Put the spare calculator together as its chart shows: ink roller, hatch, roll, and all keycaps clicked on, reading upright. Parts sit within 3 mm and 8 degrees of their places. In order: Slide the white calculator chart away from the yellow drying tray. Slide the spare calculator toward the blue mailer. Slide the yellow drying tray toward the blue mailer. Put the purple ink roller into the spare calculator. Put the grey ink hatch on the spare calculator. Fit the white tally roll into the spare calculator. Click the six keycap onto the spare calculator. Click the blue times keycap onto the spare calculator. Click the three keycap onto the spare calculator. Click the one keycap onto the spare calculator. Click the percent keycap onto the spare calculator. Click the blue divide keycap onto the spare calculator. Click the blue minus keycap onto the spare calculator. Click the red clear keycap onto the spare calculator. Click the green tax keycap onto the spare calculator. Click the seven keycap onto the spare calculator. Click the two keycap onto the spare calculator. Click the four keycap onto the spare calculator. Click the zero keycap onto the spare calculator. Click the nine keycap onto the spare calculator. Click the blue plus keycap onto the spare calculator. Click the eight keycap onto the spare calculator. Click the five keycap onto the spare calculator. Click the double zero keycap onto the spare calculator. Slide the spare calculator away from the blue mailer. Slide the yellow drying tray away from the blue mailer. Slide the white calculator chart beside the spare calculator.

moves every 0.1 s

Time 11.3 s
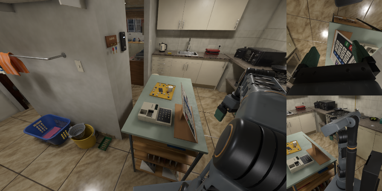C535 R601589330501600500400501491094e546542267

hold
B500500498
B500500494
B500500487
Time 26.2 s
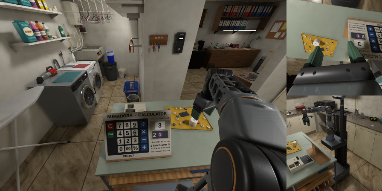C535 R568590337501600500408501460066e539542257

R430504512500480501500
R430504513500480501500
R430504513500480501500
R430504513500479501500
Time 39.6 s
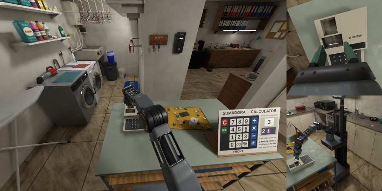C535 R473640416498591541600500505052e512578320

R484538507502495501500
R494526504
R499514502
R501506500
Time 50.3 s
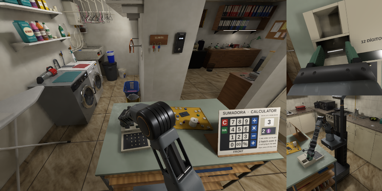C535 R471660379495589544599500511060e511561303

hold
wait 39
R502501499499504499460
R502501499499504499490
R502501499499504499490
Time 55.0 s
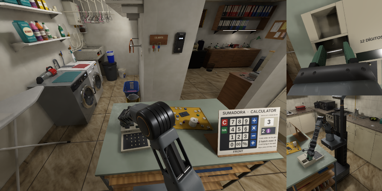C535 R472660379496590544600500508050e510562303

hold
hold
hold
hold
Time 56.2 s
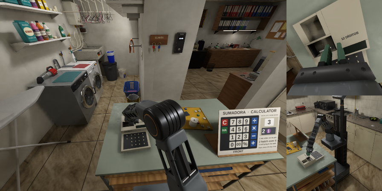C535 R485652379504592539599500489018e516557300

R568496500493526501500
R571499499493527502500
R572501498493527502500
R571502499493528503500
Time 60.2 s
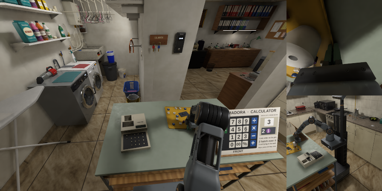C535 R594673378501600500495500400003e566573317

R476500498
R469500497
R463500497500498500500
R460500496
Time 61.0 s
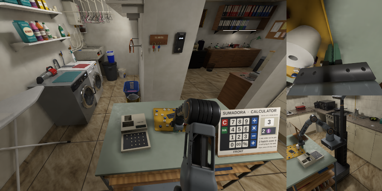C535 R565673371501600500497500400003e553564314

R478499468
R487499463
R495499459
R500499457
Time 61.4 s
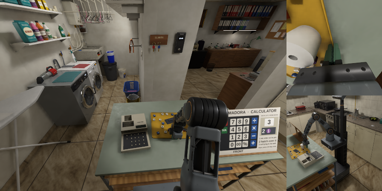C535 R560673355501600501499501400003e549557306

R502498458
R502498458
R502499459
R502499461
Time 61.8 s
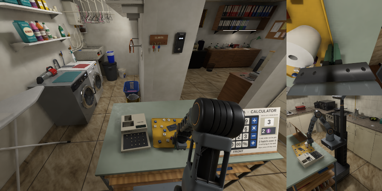C535 R561673338501600501499501400003e549551297

R502499466
R502499473
R501499482
R500499489
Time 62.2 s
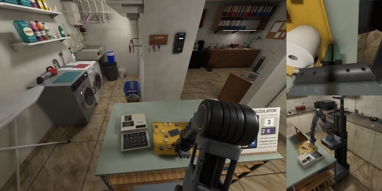C535 R561673327501600500499500400003e550548291

R500499495
hold
hold
R500499500
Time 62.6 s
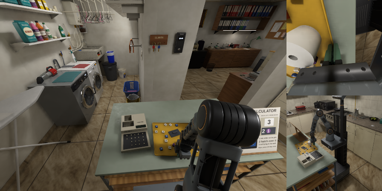C535 R561673326501600500499500400003e550548290

hold
hold
R500498500
hold
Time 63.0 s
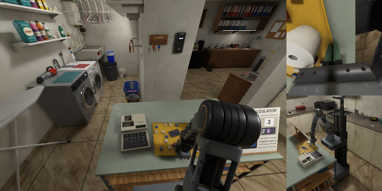C535 R561673326501600500499500400003e549548290

hold
hold
R500499500500500500510
R500499500500500500507
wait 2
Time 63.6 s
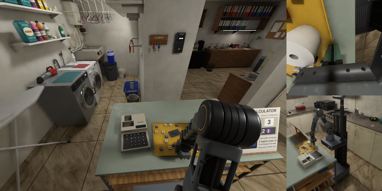C535 R561673326501600500499500400009e549548290

hold
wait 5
R500501500
hold
hold
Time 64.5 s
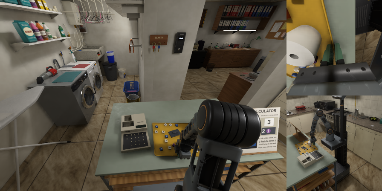C535 R561673326501600500499500400009e549548290

hold
R500493500500500500515
R498486501500499500500
R490483503500494500500
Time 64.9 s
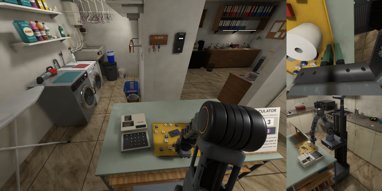C535 R560669327501600500500500400010e548547287

R481484508500489501500
R474487516500481501500
R473491523500476501500
R489496529500478500500
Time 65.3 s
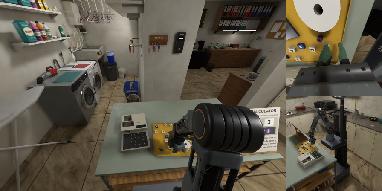C535 R550664334500600500529500404024e544545285

R508500530500483501500
R512504523500488501500
R505505514500493500500
R500503506500496500500
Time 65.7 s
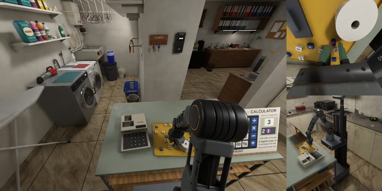C535 R554665343500600500543500410024e545548292

hold
hold
R500500500
hold
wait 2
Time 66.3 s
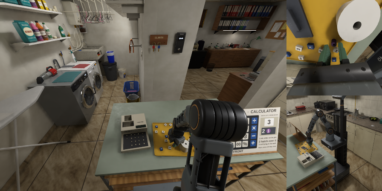C535 R554666343500600500544500410024e545549293

R500505500
R500510500
R500511501
R500508500
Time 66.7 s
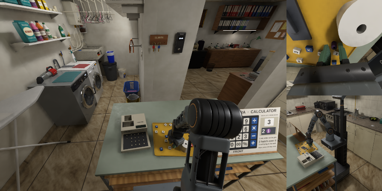C535 R554669343500600500544500410024e546550295

R500504500
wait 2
R500500500
R500500500500501500476
hold
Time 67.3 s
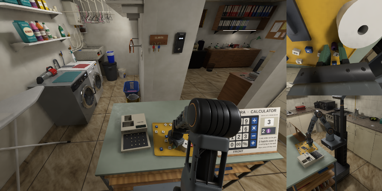C535 R554670343500600500543500410024e546550296

hold
hold
hold
hold
hold
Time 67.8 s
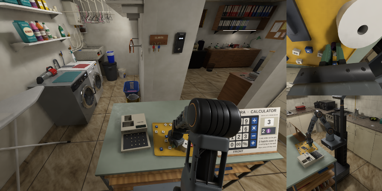C535 R554670343500600500543500410014e546550296

R500496500
R499491501500499500500
R493479503500496500500
R484468508500493500500
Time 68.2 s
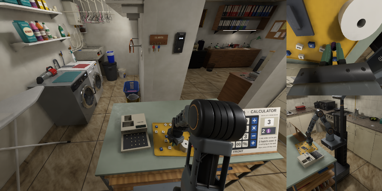C535 R551664344500600500547500412014e545549293

R467464516500485500500
R451468523500478500500
R441475527500474500500
R437481529500473501500
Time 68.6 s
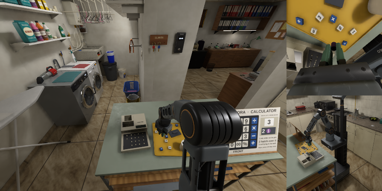C535 R530651354501600500573499431014e538547289

R435488530500472501500
R435493530500471501500
R434497530500471501500
R434500530500471501500
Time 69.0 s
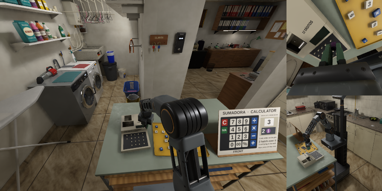C535 R502647366501600500594499467014e528552298

R434505530500471501500
R436509530500472501500
R443515526500475501500
R454520521500479501500
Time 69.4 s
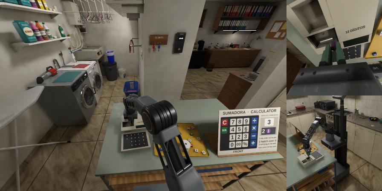C535 R477651378501600499600499506014e515565309

R471520514500487501500
R486517508501494501500
R495510503501497501500
hold
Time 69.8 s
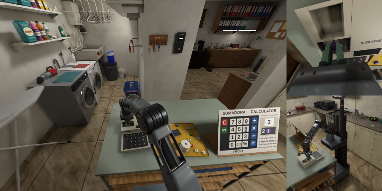C535 R471657381500600500599500516014e509572314

R500501500500500500500
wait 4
R501502501
R501505502500501500500
R501507502
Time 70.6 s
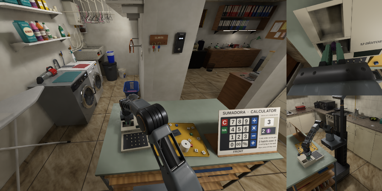C535 R471658381500600500599500515014e509573315

R500507501
R500507500
R500508500
R500507500
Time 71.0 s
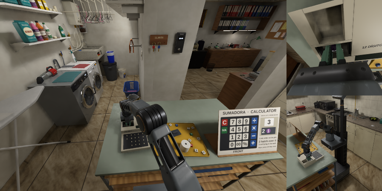C535 R471661381500600500599500514014e509574316

R500506500
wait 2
R500500500
hold
R500500500500500500510
R500500500500500500508
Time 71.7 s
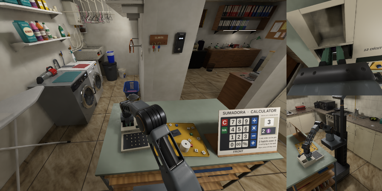C535 R471663381500600500599500514014e508575316

hold
hold
hold
hold
R500499500
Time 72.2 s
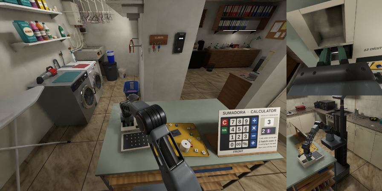C535 R471663381500600500599500514022e508575316

R500495500
R500490500
R501487500
R503486500500501500500
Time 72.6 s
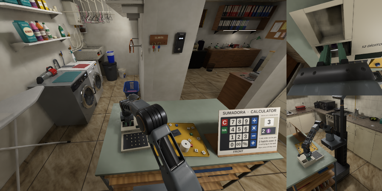C535 R471659381500600500599500514022e509573315

R514485498500506500500
R530484496500513500500
R549488493500520500500
R561493492500526500500
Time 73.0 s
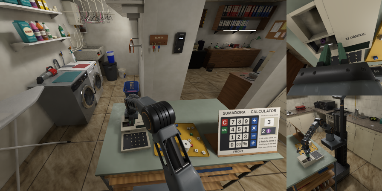C535 R483653380500600501600500497022e516566312

R567498491499529499500
R569501490499530499500
R569503490500530500500
R569505490500529500500
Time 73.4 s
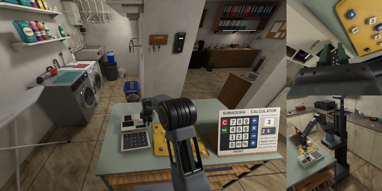C535 R509653376500600500591500459022e529558307

R569507490500529499500
R568509491500530499500
R568511491499529499500
R566514491499528499500
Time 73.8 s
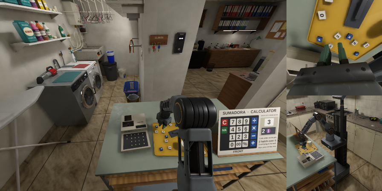C535 R541657372499600500561500421022e541556305

R559517492500525499500
R548518493500521499500
R531516496500513499500
R516514498500507499500
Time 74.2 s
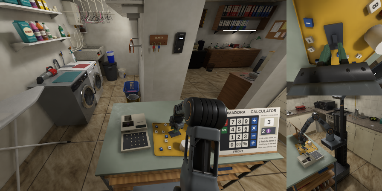C535 R562664369500600500535500406022e549558307

R506508500
R502503500
R500500500500500500500
R500500500
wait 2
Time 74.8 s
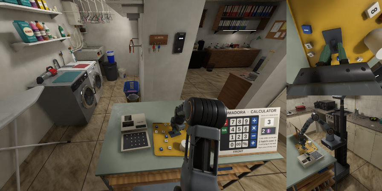C535 R563666368500600500533500406022e550559308

hold
R501505500
R501510501
R501511501
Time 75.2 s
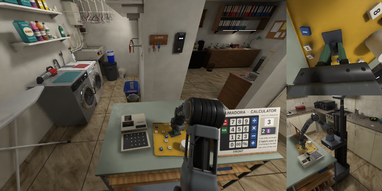C535 R564669369500600500533500406022e551560309

R500509500
R500505499
R500502500
hold
hold
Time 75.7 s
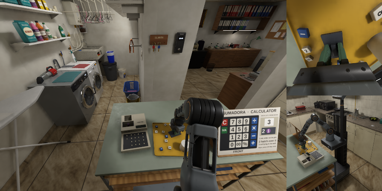C535 R564671369500600500533500406022e551561311

R500500500500500499478
hold
hold
hold
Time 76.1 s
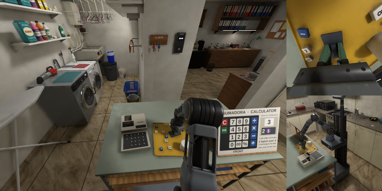C535 R564671369501600500533500406022e551561311

hold
hold
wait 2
R500499500
R500496500
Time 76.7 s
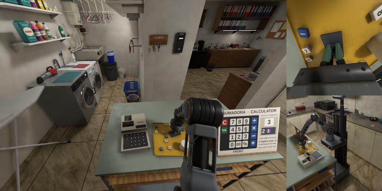C535 R564671369501600500533500406011e551561311

R499491500
R491480501
R479471503500501501500
R460470505500502500500
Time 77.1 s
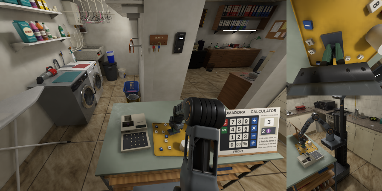C535 R559663369501600500532500405011e548557307

R444473507500503500500
R434479509500504500500
R432484509500504501500
R431489508499504501500
